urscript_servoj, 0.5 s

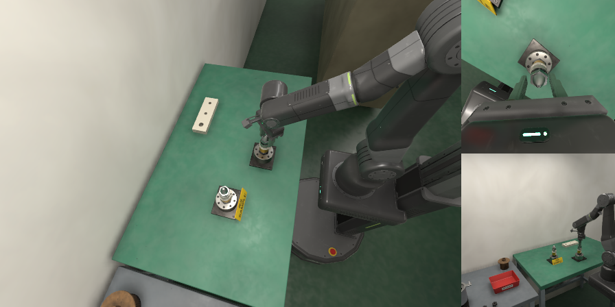R joints -5 20 105 0 55 143, 432 -29 999, 0 1 -100, 67 -74 0, 46. Torso joints 467. Base. Camera 416 416 1683, 17 -45 -88, -96 -26 -6
servoj([-0.0953, 0.3440, 1.8284, 0.0072, 0.9654, 2.4925])
rq_move(148)
set_torso([0.467])
set_base([0.000, 0.000, 0.0000])

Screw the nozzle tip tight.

servoj([-0.0964, 0.3442, 1.8274, 0.0056, 0.9689, 1.4796])
set_base([0.000, 0.000, -0.0001])
